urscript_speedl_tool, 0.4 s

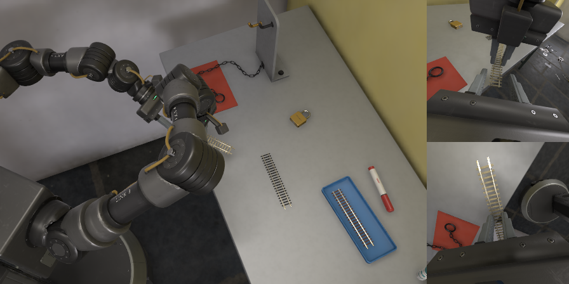R -99 1114 599, -2 100 1, -49 -1 -87, 18. L -152 1100 628, 73 53 -44, -51 -1 -86, 46. Camera 1185, -5 89 46, 100 6 0

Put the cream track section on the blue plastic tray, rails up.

speedl(in_tool([0.197, -0.014, 0.001, 0.12, 0.02, 0.26]), a=5) # right
rq_move(255) # right
speedl(in_tool([-0.005, 0.082, -0.107, 0.00, 0.00, 0.00]), a=5) # left
rq_move(147) # left
